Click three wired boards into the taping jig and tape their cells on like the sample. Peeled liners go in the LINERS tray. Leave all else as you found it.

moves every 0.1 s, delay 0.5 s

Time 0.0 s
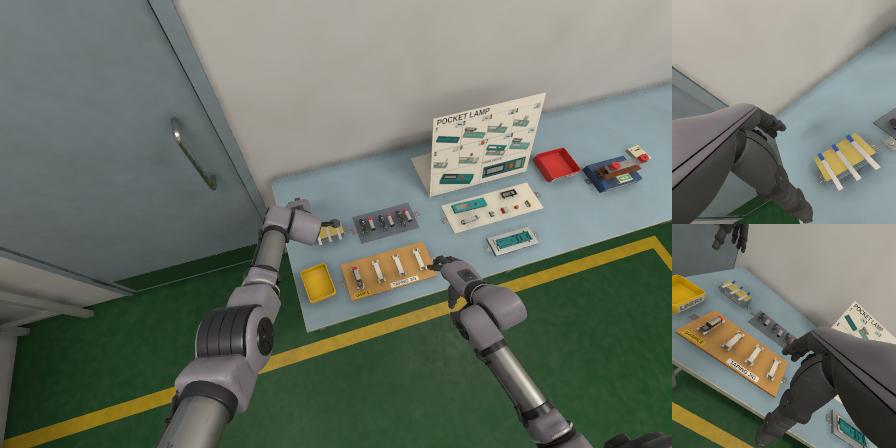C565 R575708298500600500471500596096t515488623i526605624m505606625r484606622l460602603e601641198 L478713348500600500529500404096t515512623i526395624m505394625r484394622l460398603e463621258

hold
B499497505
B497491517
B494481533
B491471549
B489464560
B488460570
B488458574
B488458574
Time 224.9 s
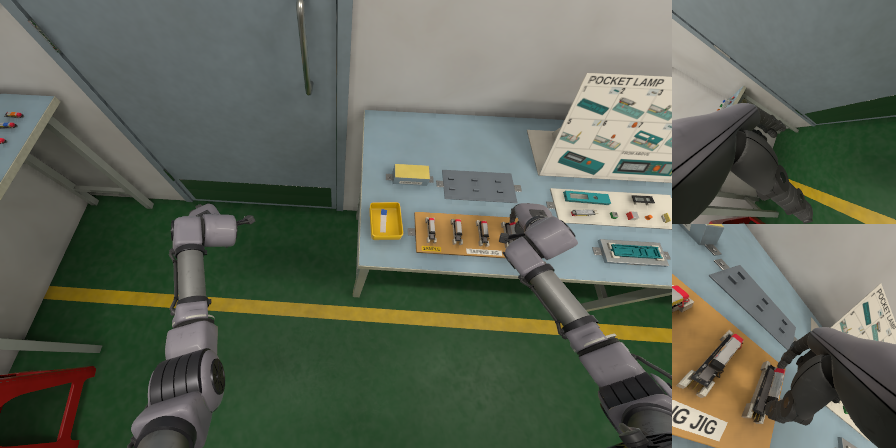C566 R630695338529596499517496599031t515514625i523575626m505545567r488541559l473539554e621633234 L413703338480598497561510421096t515512623i526395624m505394625r484394622l460398603e445635241

R494503500499500480500
R494503500499500481500
R495503500499500484500
R496503500499500487500
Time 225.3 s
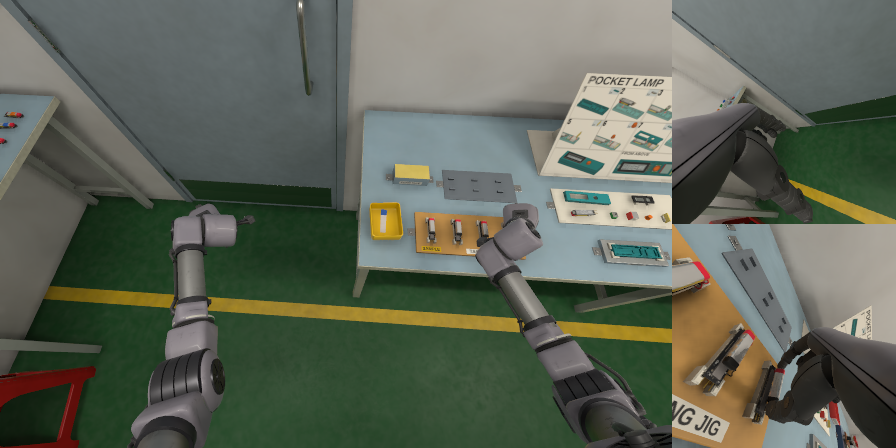C566 R628695338554584497515493599030t515514625i523575626m505545567r488541559l473539554e608642235 L413703338480598497561510421096t515512623i526395624m505394625r484394622l460398603e445635241

R498502500499500489500
R499502500499500491500
R499503500500500492500
R499503500500500493500
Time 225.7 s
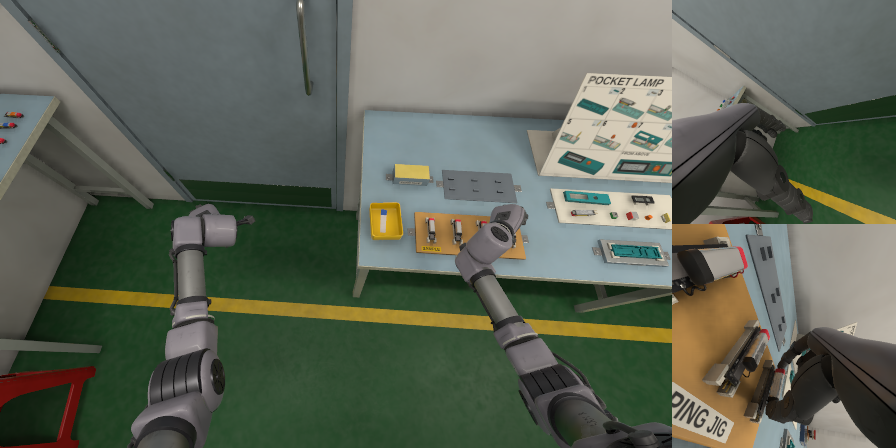C566 R627695338575566496513491599030t515514625i523575626m505545567r488541559l473539554e597647237 L413703338480598497561510421096t515512623i526395624m505394625r484394622l460398603e445635241

R499503500500500494500
R499502500499500495500
hold
R500501499500500499500
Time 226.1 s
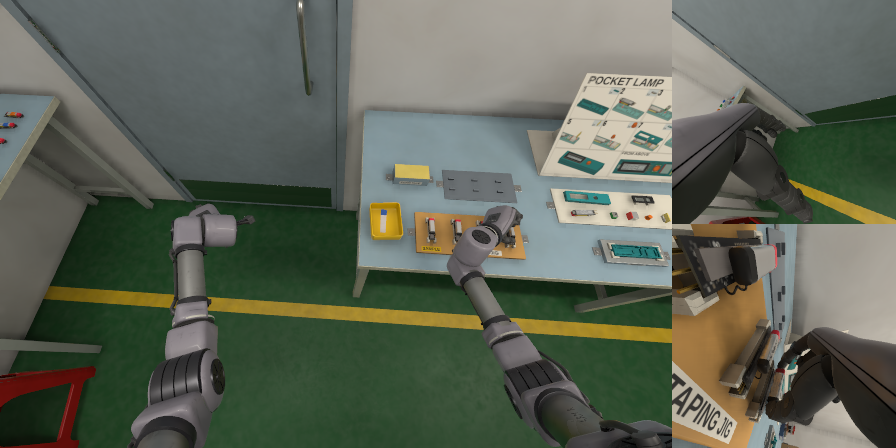C566 R626696338584554495512490599030t515514625i523575626m505545567r488541559l473539554e591648239 L413703338480598497561510421096t515512623i526395624m505394625r484394622l460398603e445635241

hold
hold
Rt501505499i500495499
Rt500502500i500498500
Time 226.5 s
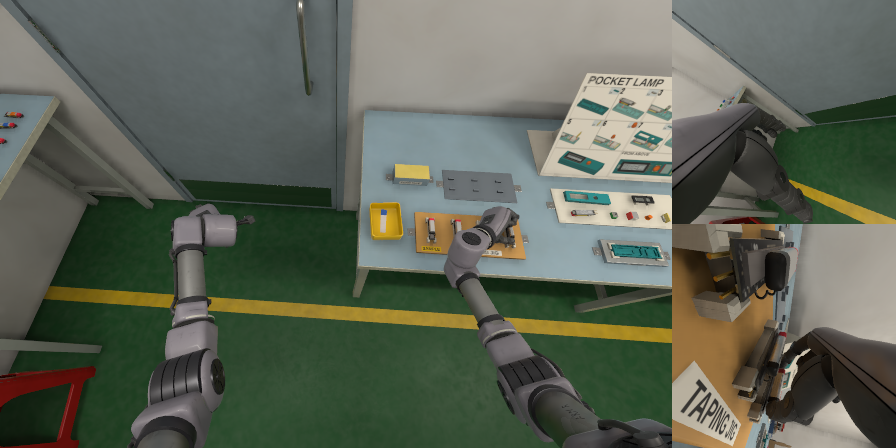C566 R626696338588547495511489599030t514514625i523575626m505545567r488541559l473539554e589649240 L413703338480598497561510421096t515512623i526395624m505394625r484394622l460398603e445635241

Rt500499500i500501500
hold
Rt500499500i500501500
Rt500498500
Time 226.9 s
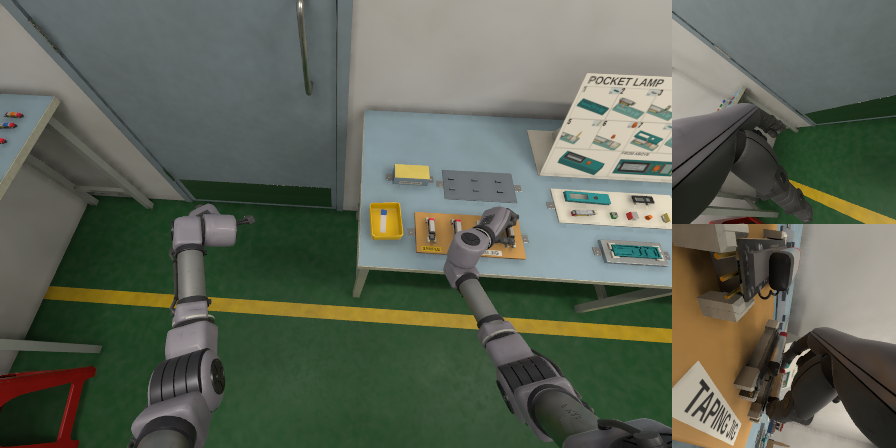C566 R626696338588547495511489599030t514514625i523575626m505545567r488541559l473539554e589649240 L413703338480598497561510421096t515512623i526395624m505394625r484394622l460398603e445635241

Rt500496500i500503500
Rt501494500i501507500m500500502r500500502l500500502
Rt501497500m500499505r500499504l500499504
Rr500499505l500499504
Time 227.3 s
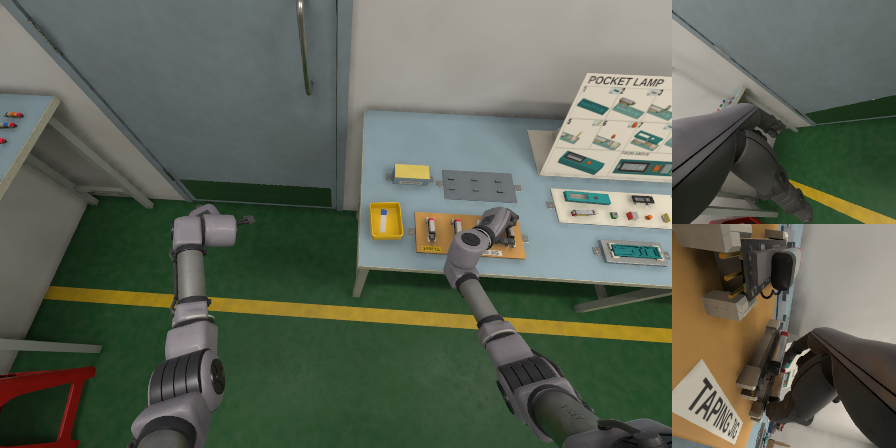C566 R626696338588547495511489599032t514513625i523577626m505545567r488541559l473539554e589649240 L413703338480598497561510421096t515512623i526395624m505394625r484394622l460398603e445635241

Ri500501500m500499505r500499505l500499503
R500499500500500503500m500500503l500500502
R501499500501500506500r500500502
R502498500501500509500
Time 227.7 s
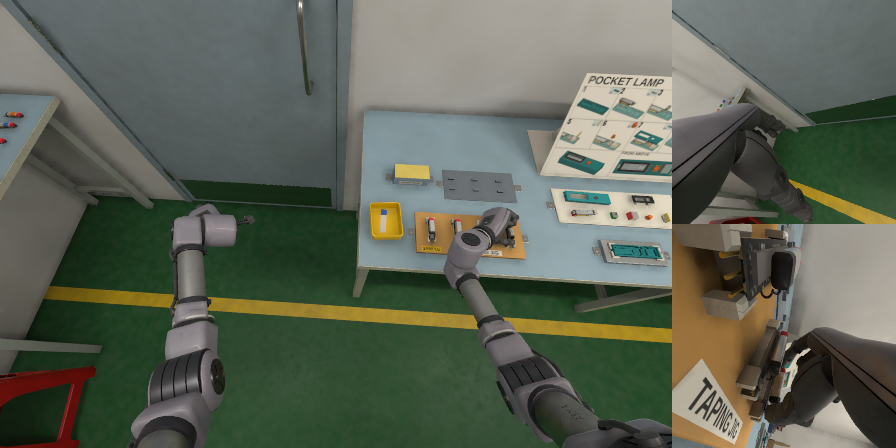C566 R626696338588547495511489599039t514509625i524581626m505544568r488541560l473538555e589649240 L413703338480598497561510421096t515512623i526395624m505394625r484394622l460398603e445635241

R503498500501500511500
R503498500501500515500
R503498500501500517500
R504497499501500518500
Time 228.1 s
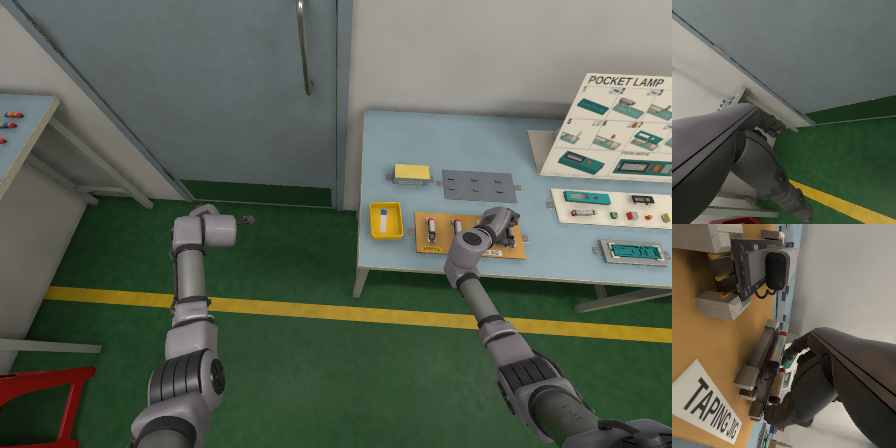C566 R626696338587549495511489599040t515509624i524584626m505543574r489540565l473537559e589649240 L413703338480598497561510421096t515512623i526395624m505394625r484394622l460398603e445635241

R504497499501500519500
R504498499501500519500
R504498500501500518500t500501500
R504498500501500519500
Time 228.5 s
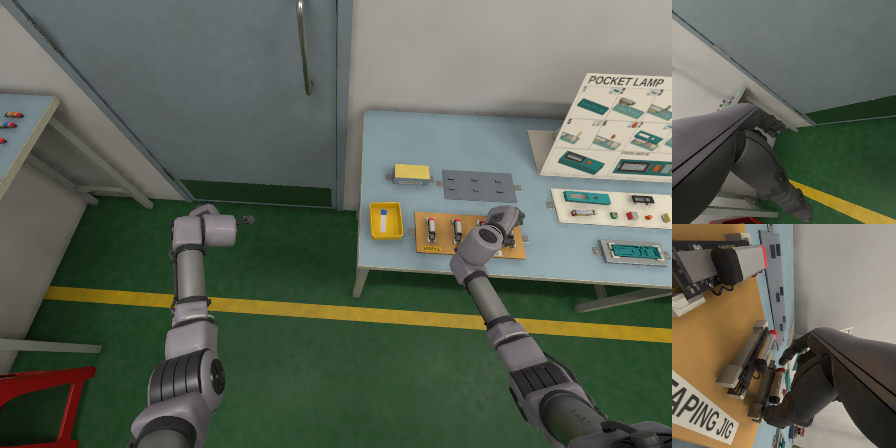C566 R627696338577564496513490599040t515509625i524584626m505544574r489540566l473538559e593648238 L413703338480598497561510421096t515512623i526395624m505394625r484394622l460398603e445635241

R504497500502500519500
R504498499501500519500
R504499499501500519500
R504499500501500519500
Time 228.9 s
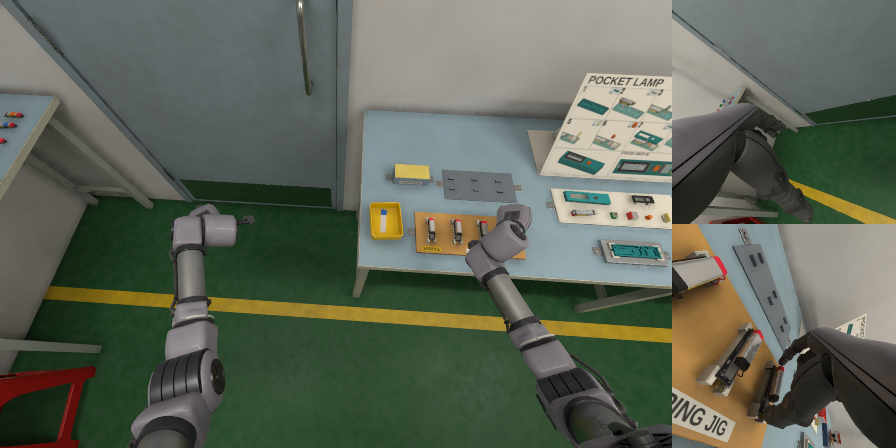C566 R627696337558582497515493599040t515509625i524584626m505544574r489540566l473538559e603644235 L413703338480598497561510421096t515512623i526395624m505394625r484394622l460398603e445635241

R505499500501500519500
R505499500501500518500
R504499499501500518500
R503499499501501515500
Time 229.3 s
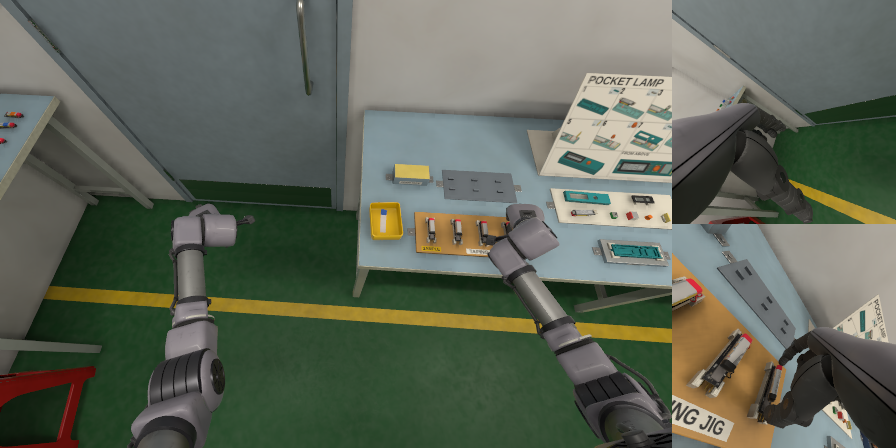C566 R628696337534594498517496599039t515509625i524584626m505544574r489540566l473538559e614638234 L413703338480598497561510421096t515512623i526395624m505394625r484394622l460398603e445635241

R503499500501501512500
R502500500501500509500
R502500500501500506500
R501499500500500503500
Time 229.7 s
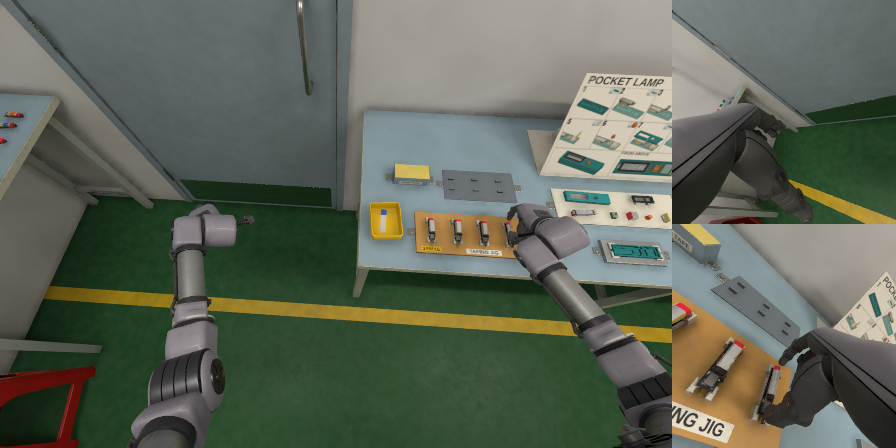C566 R629696337509600499517499598039t515509625i524584626m505544574r489540566l473538559e625629234 L413703338480598497561510421096t515512623i526395624m505394625r484394622l460398603e445635241

hold
hold
hold
hold
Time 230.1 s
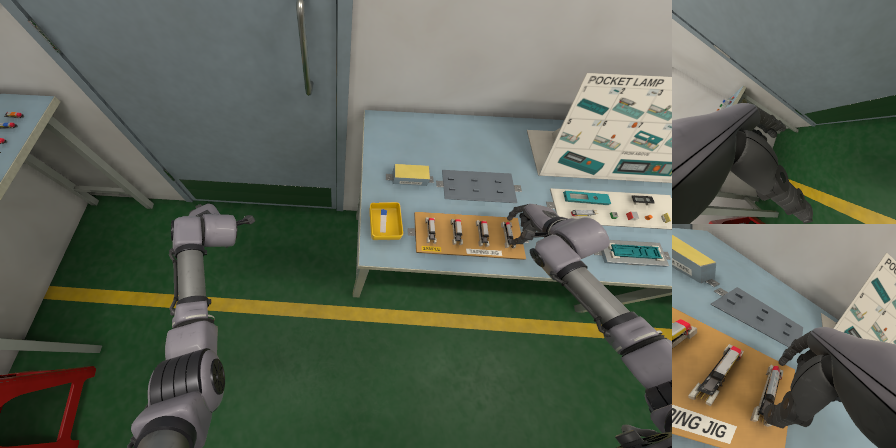C566 R629695337493600501518501598039t515509625i524584626m505544574r489540566l473538559e631622235 L413703338480598497561510421096t515512623i526395624m505394625r484394622l460398603e445635241

R500501500500499500500
R499502501500498500500
R499502501500497500500
R499502501500497500500
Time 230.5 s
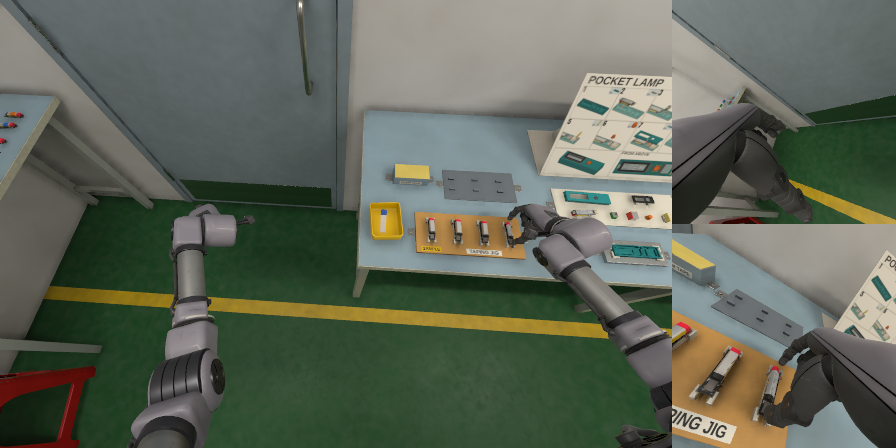C566 R629695337491600500518501598039t515509625i524584626m505544574r489540566l473538559e632621235 L413703338480598497561510421096t515512623i526395624m505394625r484394622l460398603e445635241

R500501501
hold
hold
Ri500499500
Rt500503500i500496500
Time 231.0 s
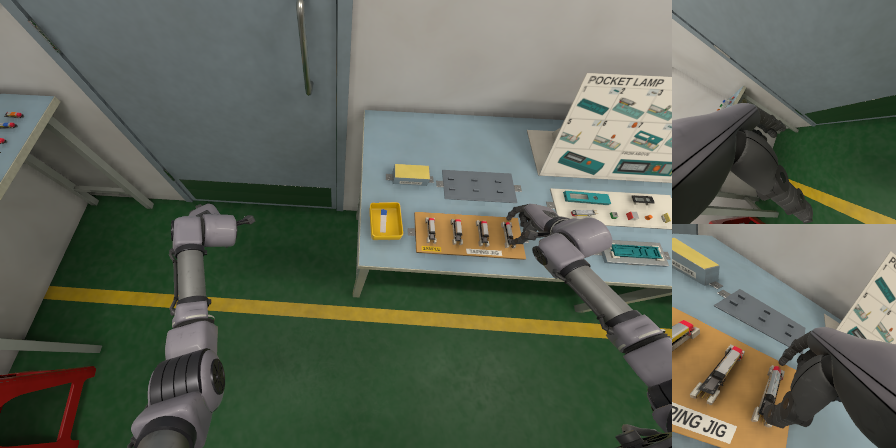C566 R629696338491600500515501599039t515509625i524584626m505544574r489540566l473538559e632622235 L413703338480598497561510421096t515512623i526395624m505394625r484394622l460398603e445635241

hold
Rt500503500i500496500
Rt500503500i499495500
Ri499495500
Rt500503500i499494500
Rt500498500i499494500
